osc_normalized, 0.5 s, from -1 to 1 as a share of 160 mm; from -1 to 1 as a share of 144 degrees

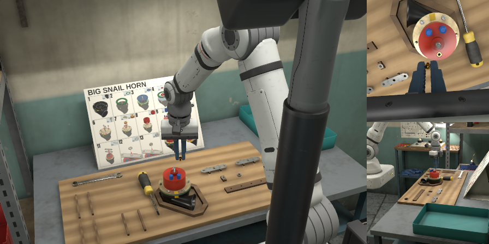R 536 97 1018, -1 0 -100, 33 94 -1, 8. Base. Camera -400 420 1704, 82 -29 -50, -34 -94 -1

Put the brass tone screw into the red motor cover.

[0.011, 0.076, -0.128, 0.000, 0.002, 0.010, 0.91, 0.000, 0.000, 0.000]
